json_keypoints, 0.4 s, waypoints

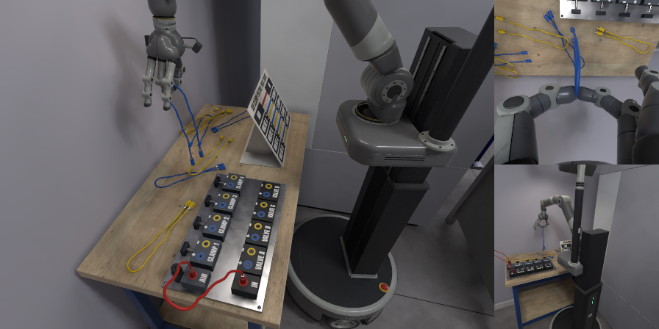R 717 30 391, 8 6 -99, 19 98 7, 0, tips 0 -12 157, 30 94 176, 0 9 160, -30 95 176. Base. Camera 430 793 747, 6 -76 -65, -100 -6 -2
{"arm": {"points": [706.8, 23.4, 510.0, 715.0, 20.4, 389.9, 718.8, 39.9, 391.3], "thumb": [0.0, -12.2, 156.9], "index": [30.3, 94.4, 176.3], "middle": [0.0, 9.5, 160.4], "ring": [-30.3, 94.6, 176.3]}, "base": [0.0, 0.0, 0.000]}

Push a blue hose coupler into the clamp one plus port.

{"arm": {"points": [706.9, 23.2, 510.1, 715.0, 20.2, 389.9, 718.9, 39.8, 391.4], "thumb": [0.0, -4.5, 152.7], "index": [30.3, 94.6, 176.2], "middle": [0.0, -4.4, 152.0], "ring": [-30.3, 94.0, 175.9]}}
